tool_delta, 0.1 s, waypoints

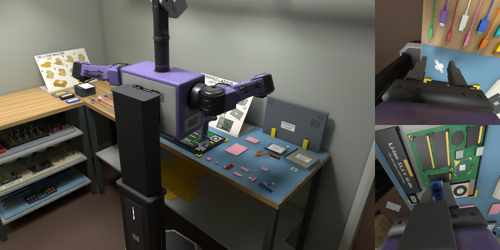R 90 780 1438, 1 100 -1, 68 0 73, 29. L -250 757 1643, -1 100 0, 70 1 72, 52. Base. Camera 840, 0 45 89, 100 -1 0

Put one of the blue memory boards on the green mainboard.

R588524511500502499490 L499500500500499501500 B500500501
